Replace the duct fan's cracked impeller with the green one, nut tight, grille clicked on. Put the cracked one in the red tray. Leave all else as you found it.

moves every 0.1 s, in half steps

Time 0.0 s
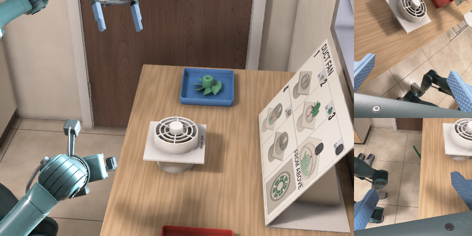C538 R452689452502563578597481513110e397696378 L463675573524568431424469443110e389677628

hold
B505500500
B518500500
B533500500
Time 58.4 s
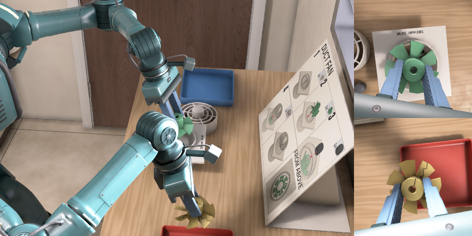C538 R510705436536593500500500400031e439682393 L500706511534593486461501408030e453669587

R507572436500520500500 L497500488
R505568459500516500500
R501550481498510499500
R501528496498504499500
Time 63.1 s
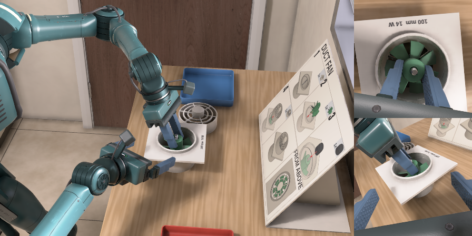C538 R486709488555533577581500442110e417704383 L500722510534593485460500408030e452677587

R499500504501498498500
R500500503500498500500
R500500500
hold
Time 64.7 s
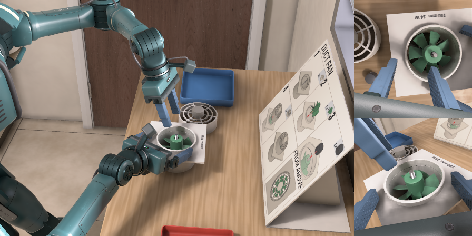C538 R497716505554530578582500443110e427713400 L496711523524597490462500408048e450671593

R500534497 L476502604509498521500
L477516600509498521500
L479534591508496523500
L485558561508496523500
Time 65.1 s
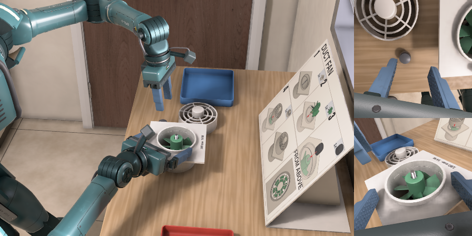C538 R497716505554528579582500443110e427714400 L491716543509600496464500407048e442672604

L492570531509498519500
L499558509506498512500
L500536503503498507500e505506494
L502518501502500504500
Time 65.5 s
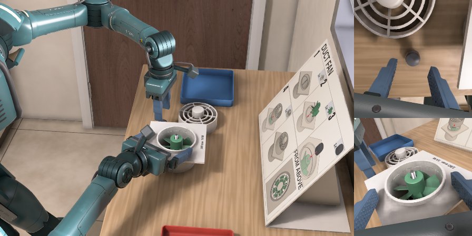C538 R497716505555528579582500443110e427714400 L490726546501600500465500406048e442675603

L503508500
hold
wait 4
L504502501
hold
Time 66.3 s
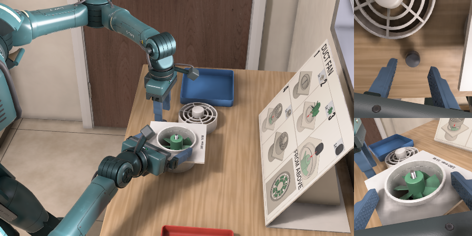C538 R497716505555528579582500443110e427714400 L490727546500600500464500407048e443675603

hold
hold
L502512501
L502524501
L502534501
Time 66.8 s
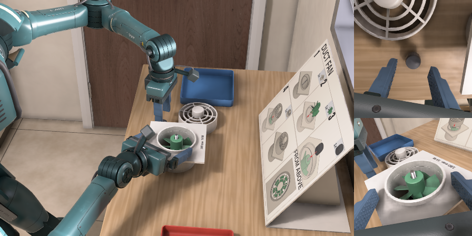C538 R497716505555528579582500443110e427714400 L490729546500600500464501407048e442676603

L503538500
L503534500
L503526500
L503514500
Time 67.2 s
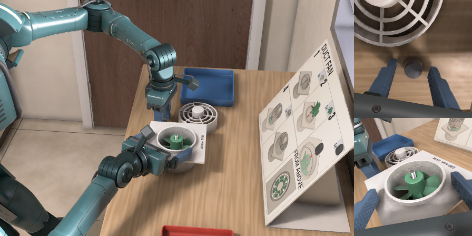C538 R497716505555528579582500443110e427714400 L490735546500600500464500407048e442679603

L500508500
hold
hold
hold
L503502500500500500460
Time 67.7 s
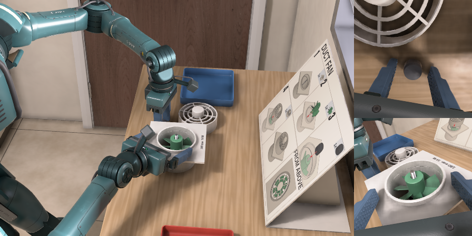C538 R497716505555528579582500443110e427714400 L490736546500600500464500407048e442679603

L503502500500500500460
L503502500499500502460
L503502500499500502463
hold
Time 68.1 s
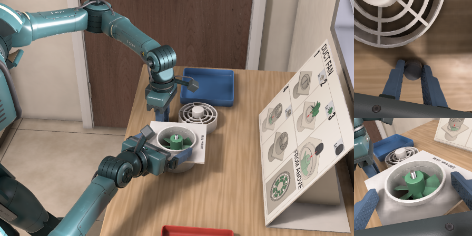C538 R497716505555528579582500443110e427714400 L490736546500600500464500407026e442679603

L502502501
L502496501
L502484501
L503462500500490500500
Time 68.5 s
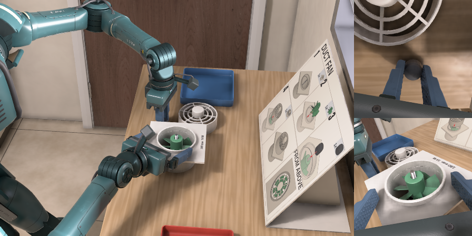C538 R497716505555528579582500443110e427714400 L490734546500600500465500406025e442679603

L503440500500474500500
L504424495500450500500
L505416486500424500500
L511424464500408500500
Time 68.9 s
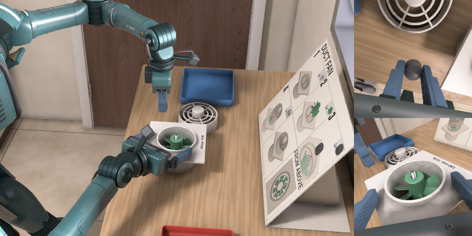C538 R497716505555528579582500443110e427714400 L491717544501600500507500400025e443673602

L519450437500402503500
L525476414500402503500
L530492401500404500500
L530498401498410499500
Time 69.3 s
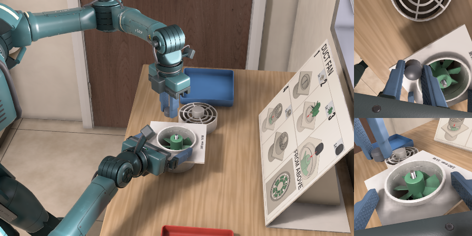C538 R497716505555528579582500443110e427714400 L496712525500600501570501428025e453670588

L527502406498418499500
L524502423500434500500
L516502450500456500500
L510502473498474499500
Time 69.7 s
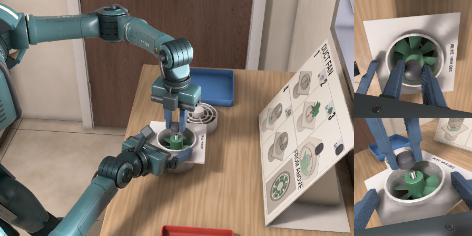C538 R497716505555528579582500443110e427714400 L499712511500600501593500463025e458670572

L505502489498488499500
hold
hold
L502506501500498500500
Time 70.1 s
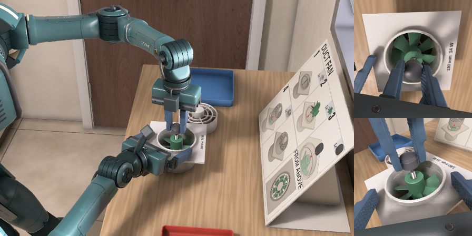C538 R497716505555528579582500443110e427714400 L500712510500600500594500466025e458670571

L503508502500494500500
L503512502500486500500
L502514501500480500500
L503514500499474502500
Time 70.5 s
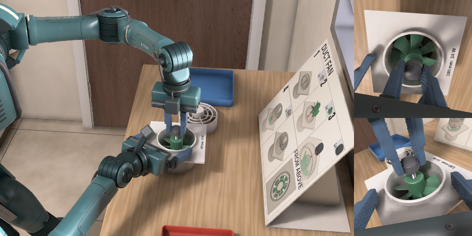C538 R497716505555528579582500443110e427714400 L499714511501600500597500477025e458671572

L503510500499472502500
L503508500500478500500
L503508500500484500500
L502510501500490500500
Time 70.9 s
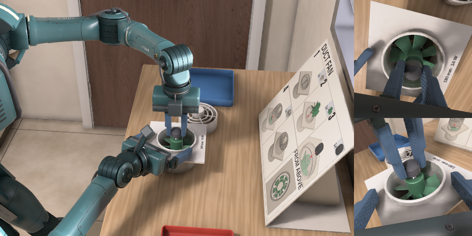C538 R497716505555528579582500443110e427714400 L500716511500600500600500493025e458672572

L502512501
hold
hold
hold
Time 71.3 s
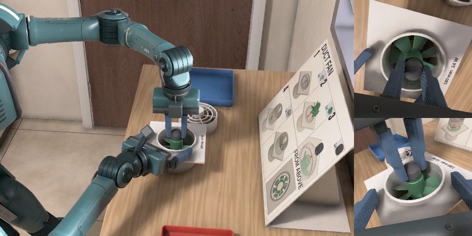C538 R497716505555528579582500443110e427714400 L500717511500600500600500493025e458672572

L503502500502528501500
L503502500502558501500
L502502501500586500500
L502502501502602501500
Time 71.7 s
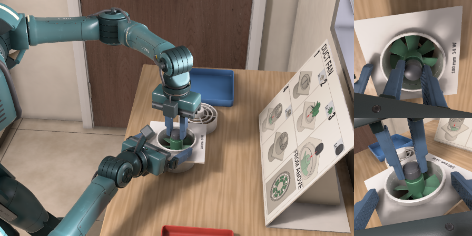C538 R497716505555528579582500443110e427714400 L500717511500600500586500449025e458672572

L502502501502610501500
L503502500502612501500
L503502500502614501500
L503502500502614501500
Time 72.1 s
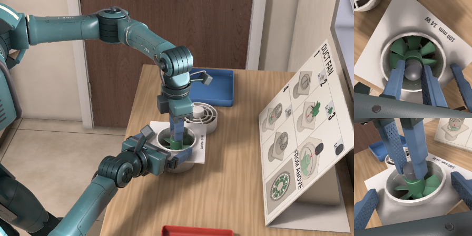C538 R497716505555528579582500443110e427714400 L500717511500600500522500402025e458671572

L502502501502614501500
L502502501502614501500
L503502500502614501500
L503502500503614500500
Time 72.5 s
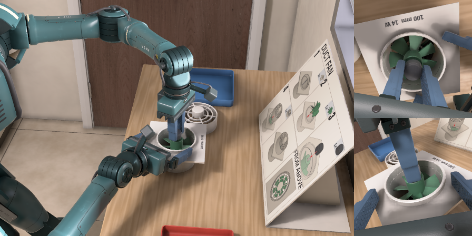C538 R497716505555528579582500443110e427714400 L500717511500600500443500418025e458670572

L503502500503614500500
L503502500503612500500
L503502500503614500500
L503502500503614500500
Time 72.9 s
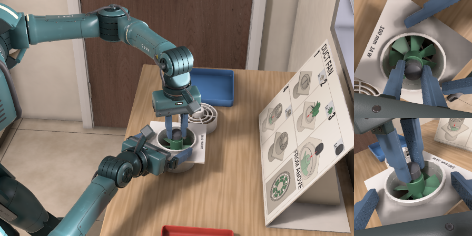C538 R497716505555528579582500443110e427714400 L500717511500600500401500486025e458669572

L503502500500614500500
L503502500500614500500
L503502500500614500500
L503502500500614500500
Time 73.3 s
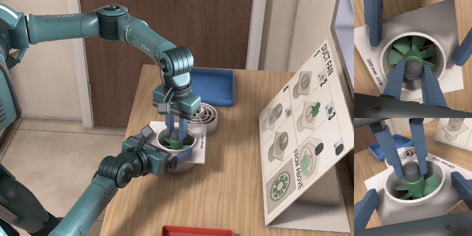C538 R497716505555528579582500443110e427714400 L500717511500600500423500563025e458669572

L503502500500614500500
L503502500500614500500
L503502500500614500500
L503502500500610500500
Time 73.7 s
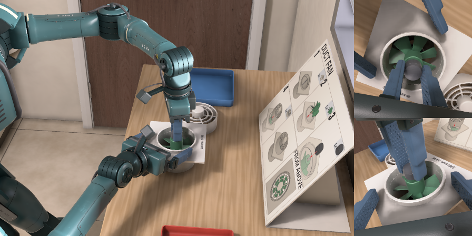C538 R497716505555528579582500443110e427714400 L500717511500600500495500600025e458668572

L503502500500594500500
L503502500500574500500
L503502500500544500500
hold
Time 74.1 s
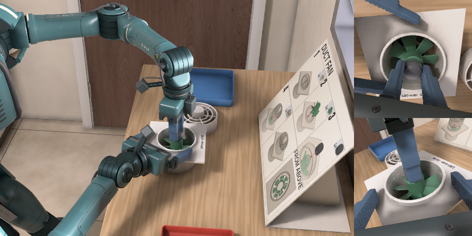C538 R497716505555528579582500443110e427714400 L500717511500600500539500592025e458668572

hold
hold
L502502501500500500511
hold
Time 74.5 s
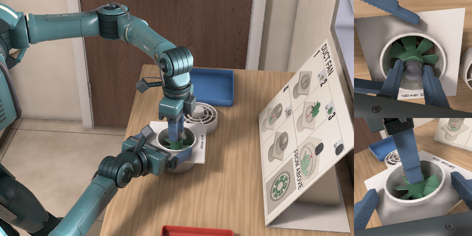C538 R497716505555528579582500443110e427714400 L500717511500600500539500592034e458668572

hold
L503504500
L503502500500484500500
L503502500500458500500
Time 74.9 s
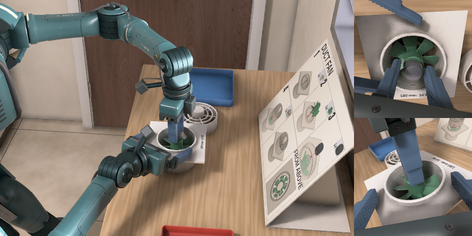C538 R497716505555528579582500443110e427714400 L500717510500600500531500595036e458668572

L502500501499430502500
L502502501499406502500
L503502500500392500500
L503502500500388500500
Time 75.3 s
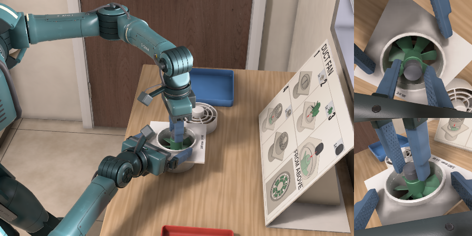C538 R497716505555528579582500443110e427714400 L500717510500600500463500593036e458668572

L503502500500386500500
L502502501499386502500
L503502500497386500500
L503502500500386500500
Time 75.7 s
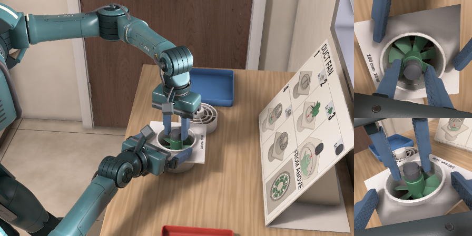C538 R497716505555528579582500443110e427714400 L500717511500600500406500535036e458669573

L503502500500386500500
L503502500500388500500
L502502501500388500500
L502502501500388500500
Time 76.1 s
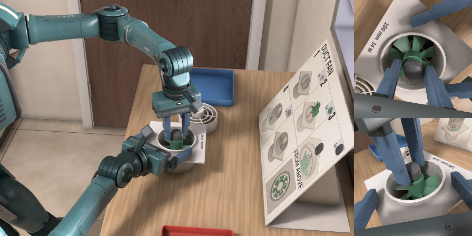C538 R497716505555528579582500443110e427714400 L500717511500600500410500456036e458669572

L503502500498386499500
L503502500498386499500
L503502500499388502500
L502502501499388502500
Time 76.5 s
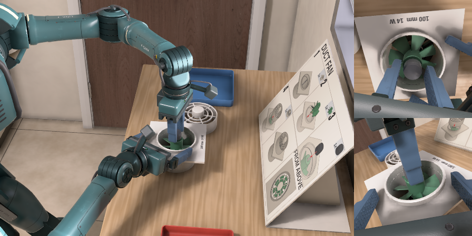C538 R497716505555528579582500443110e427714400 L500717510500600500472500404036e458670572

L502502501500386500500
L504502501500386500500
L503504500500386500500
L503504500499386502500
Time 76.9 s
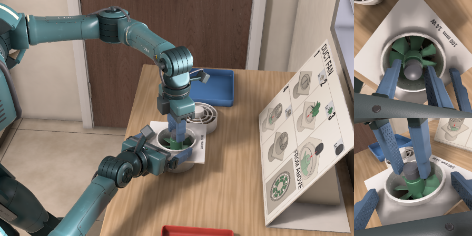C538 R497716505555528579582500443110e427714400 L500717511500600500552500415036e458671572

L503502500499388502500
L503502500500388500500
L503502500500396500500
L502502501500414500500
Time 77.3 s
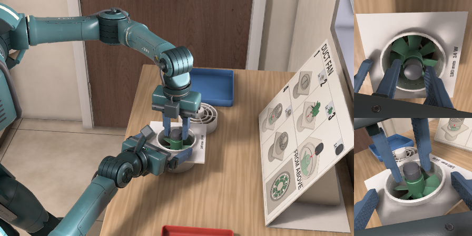C538 R497716505555528579582500443110e427714400 L500717510500600500597500475036e458671572

L502502501500442500500
L502502501500474500500
L503502500
hold
hold
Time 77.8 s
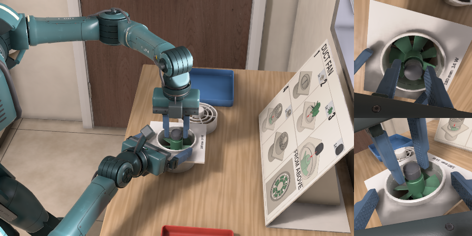C538 R497716505555528579582500443110e427714400 L500717511500600500600500493036e458672572

L503502500499500502464
hold
hold
hold
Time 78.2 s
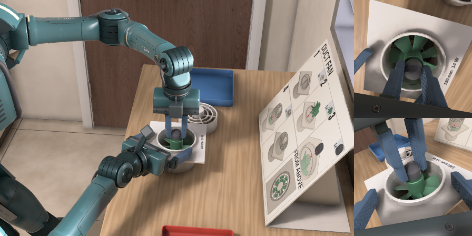C538 R497716505555528579582500443110e427714400 L500717511500600500600500493026e458672572

hold
hold
L502502501500514500500
L502502501500540500500
L502502501500570500500
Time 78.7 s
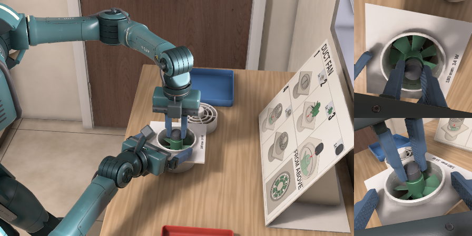C538 R497716505555528579582500443110e427714400 L500717511500600500598500481025e458672572

L502502501500596500500
L502502501503610500500
L502502501501612498500
L503502500500612500500
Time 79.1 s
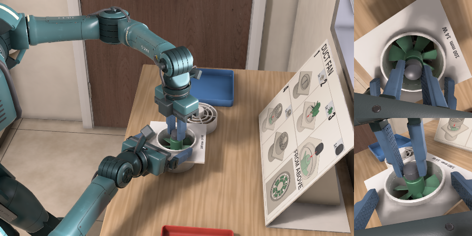C538 R497716505555528579582500443110e427714400 L500717511500600500559500419025e458671572

L503502500500614500500
L503502500500614500500
L503502500502614501500
L503502500500614500500
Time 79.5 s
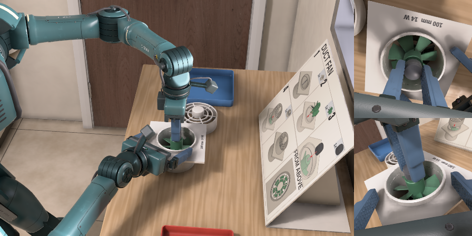C538 R497716505555528579582500443110e427714400 L500717511500600500480500402025e458670572

L503502500500612500500
L503502500501614498500
L503502500501614498500
L503502500503614500500
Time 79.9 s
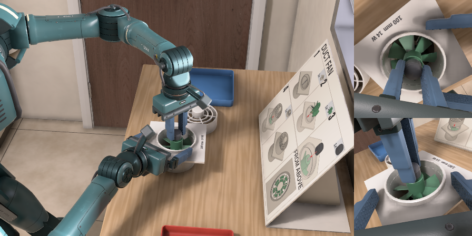C538 R497716505555528579582500443110e427714400 L500717511500600499414500448025e458669573

L503502500503612500500
L503502500501614498500
L503502500500614500500
L501502498500614500500
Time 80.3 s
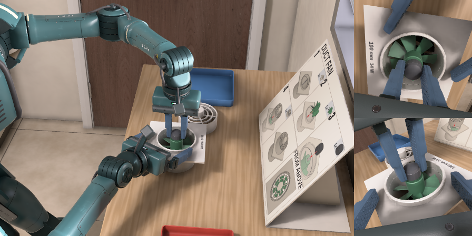C538 R497716505555528579582500443110e427714400 L500717511500600500404500527025e458669572

L501502498500614500500
L501502498500614500500
L501502498500614500500
L501502498500614500500
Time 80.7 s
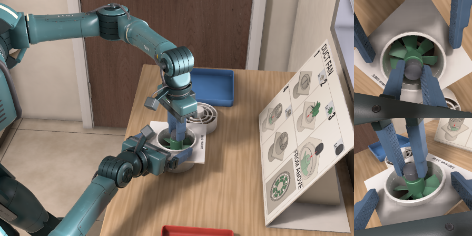C538 R497716505555528579582500443110e427714400 L500717511500600500455500589025e458668572

L501502498500614500500
L500502500500604500500
L500502500500586500500
L500502500500558500500
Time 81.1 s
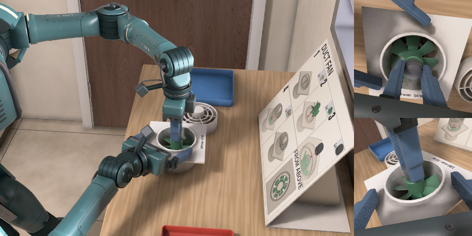C538 R497716505555528579582500443110e427714400 L500717511500600500527500596025e458668572

L500502500500528500500
hold
hold
L500502500500500500511
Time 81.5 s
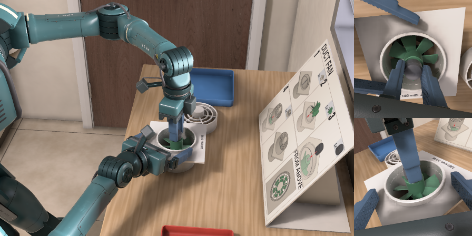C538 R497716505555528579582500443110e427714400 L500717511500600500539500592025e458668572

hold
hold
hold
L504502501500494500500
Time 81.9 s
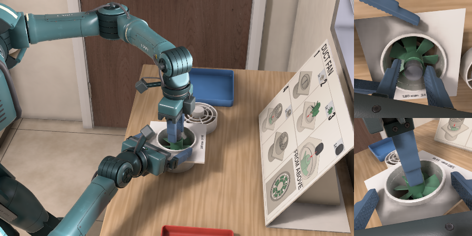C538 R497716505555528579582500443110e427714400 L499717510500600500539500592036e458668573

L504502501500472500500
L503502500499444502500
L502502501499416502500
L502502501500396500500
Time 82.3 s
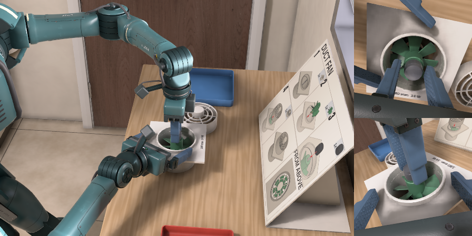C538 R497716505555528579582500443110e427714400 L500717510500600500503500600036e458668573

L504502501500388500500
L503502500499388502500
L503504500499386502500
L502504501500386500500
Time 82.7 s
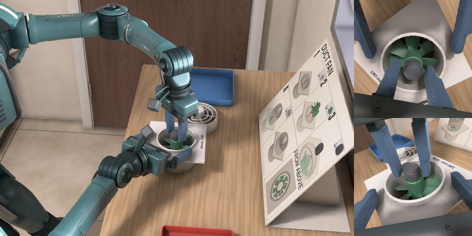C538 R497716505555528579582500443110e427714400 L500717511500600500429500571036e458669572

L503502500500386500500
L503502500500386500500
L503502500500386500500
L502502501498386499500
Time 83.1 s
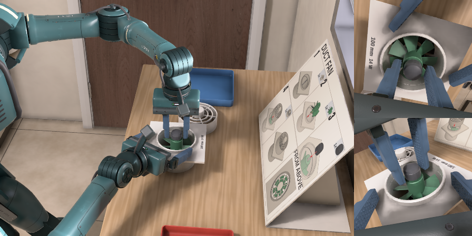C538 R497716505555528579582500443110e427714400 L500717511500600500400500495036e458669572

L503502500498388499500
L503502500499386502500
L503502500499386502500
L502502501500386500500
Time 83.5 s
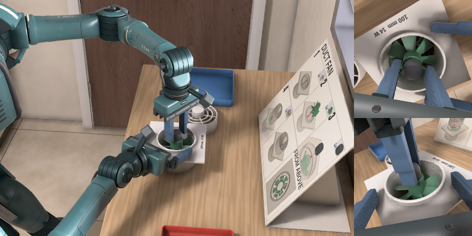C538 R497716505555528579582500443110e427714400 L500717510500600500436500423036e458670572

L502502501500386500500
L503502500500386500500
L503502500500388500500
L503502500500386500500
